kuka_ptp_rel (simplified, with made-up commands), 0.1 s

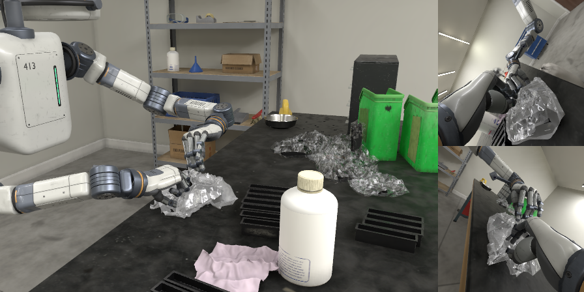R joints 18 17 -26 92 76 -50 -56, 459 34 22, 23 51 -83, 34 76 56, 15, tips 15 32 124, 23 62 125, 6 62 125, -10 40 66, -21 39 60. L joints 46 40 -45 69 128 -75 -109, 477 91 82, 23 -60 -76, 32 79 -52, 0, tips 13 -41 124, 23 -50 126, 3 -46 124, -12 -47 122, -28 -84 109. Torso joints 498. Camera 890 -741 425, -37 88 -29, 92 38 -1

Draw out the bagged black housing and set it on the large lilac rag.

R: GRIP(16.5)
L: PTP_REL {A1 0.91, A2 -0.74, A3 0.09, A4 -2.81, A5 0.14, A6 -1.93, A7 -1.29}
